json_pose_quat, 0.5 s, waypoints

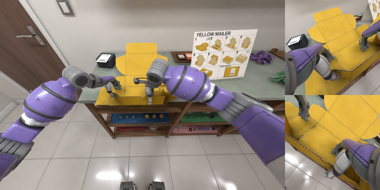R 496 -36 887, -28 -1 -96, 96 8 -28, 68, tips 15 3 124, 20 84 125, 4 86 125, -12 83 122. L 523 146 910, -7 -34 -94, -98 19 0, 53, tips 14 -12 125, 21 -79 126, 4 -79 125, -12 -80 122. Base. Head 0 50. Camera 159 0 1315, 64 0 -77, 0 -100 0
{"right": {"position": [0.496, -0.036, 0.887], "rotation": [0.099, -0.671, -0.728, 0.100], "gripper": 0.068, "thumb": [0.015, 0.003, 0.124], "index": [0.020, 0.084, 0.125], "middle": [0.004, 0.086, 0.125], "ring": [-0.012, 0.083, 0.122]}, "left": {"position": [0.523, 0.146, 0.910], "rotation": [0.136, 0.627, -0.759, 0.109], "gripper": 0.053, "thumb": [0.014, -0.012, 0.125], "index": [0.021, -0.079, 0.126], "middle": [0.004, -0.079, 0.125], "ring": [-0.012, -0.080, 0.122]}, "base": [0.000, 0.000, 0.000], "head": [0.000, 0.874]}

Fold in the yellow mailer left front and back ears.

{"right": {"position": [0.493, -0.037, 0.877], "rotation": [0.108, -0.669, -0.727, 0.115], "gripper": 0.067, "thumb": [0.015, 0.005, 0.124], "index": [0.021, 0.088, 0.125], "middle": [0.004, 0.088, 0.125]}, "left": {"position": [0.536, 0.081, 0.910], "rotation": [0.135, 0.627, -0.759, 0.110], "gripper": 0.049, "thumb": [0.015, -0.015, 0.125], "index": [0.021, -0.080, 0.126]}}
